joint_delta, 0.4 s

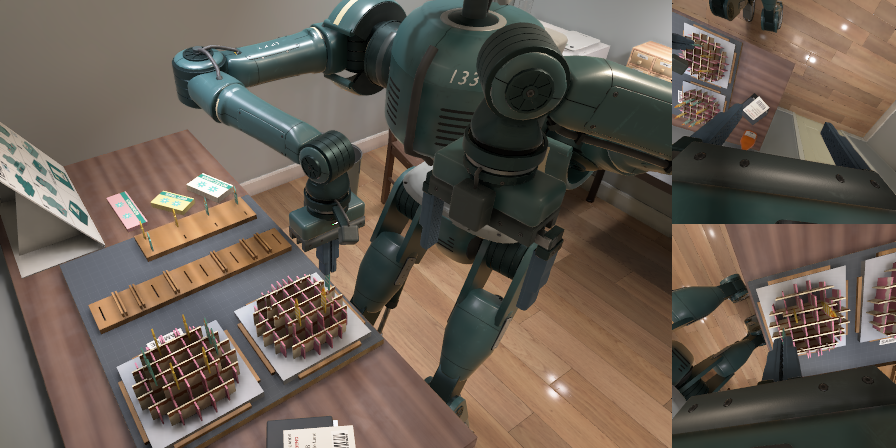R joints 90 16 -94 112 -91 86 15, 345 2 150, 0 0 -100, 99 -16 0, 2. L joints 132 58 -104 104 -63 106 -133, 395 284 383, 0 0 -100, 0 100 0, 110. Torso joints 394. Base. Camera 778 477 771, -53 -56 -64, -73 69 0

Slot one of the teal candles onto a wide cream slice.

R489511497505492487494498 B500500500
